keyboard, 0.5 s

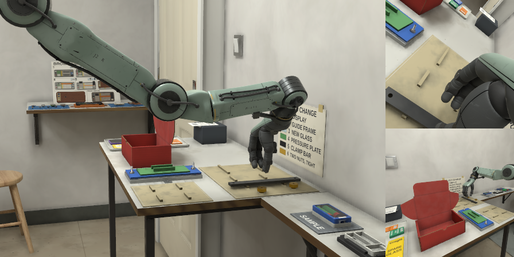R 209 382 1501, -1 100 0, -29 0 96, 33, tips 19 30 148, 31 82 150, 8 82 149, -13 49 80. Camera 1288, 0 18 98, 100 -1 0

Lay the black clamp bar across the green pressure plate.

> d8 f16 s2
